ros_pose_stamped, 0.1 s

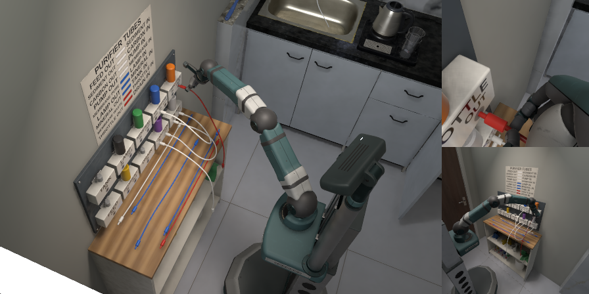R 708 -361 1081, 44 39 -81, 6 -91 -40, 0, tips 18 38 107, 19 52 108, 6 45 63. Base. Camera 115 889 2517, 18 -57 -80, -92 -38 6
pose: {position: {x: 0.7080, y: -0.3606, z: 1.0812}, orientation: {x: -0.951, y: 0.016, z: -0.228, w: 0.206}}
gripper: {position: 0.0000}
thumb: {thumb_x: 0.0182, thumb_y: 0.0379, thumb_z: 0.1067}
index: {index_x: 0.0190, index_y: 0.0524, index_z: 0.1081}
middle: {middle_x: 0.0064, middle_y: 0.0451, middle_z: 0.0625}
base: {forward: 0.0000, left: 0.0000, turn_left: 0.000}

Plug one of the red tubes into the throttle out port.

pose: {position: {x: 0.7111, y: -0.3605, z: 1.0800}, orientation: {x: -0.952, y: 0.016, z: -0.227, w: 0.205}}
gripper: {position: 0.0005}
thumb: {thumb_x: 0.0202, thumb_y: 0.0559, thumb_z: 0.0957}
index: {index_x: 0.0230, index_y: 0.0364, index_z: 0.0971}
middle: {middle_x: 0.0063, middle_y: 0.0451, middle_z: 0.0627}
